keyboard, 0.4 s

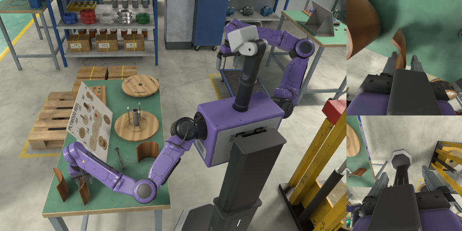R 313 684 1203, 0 100 0, 94 0 35, 94. L -378 1021 683, 1 100 0, 92 -1 38, 42. Base. Camera 1981, 2 66 75, 100 -3 0

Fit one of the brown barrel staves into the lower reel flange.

L> x14
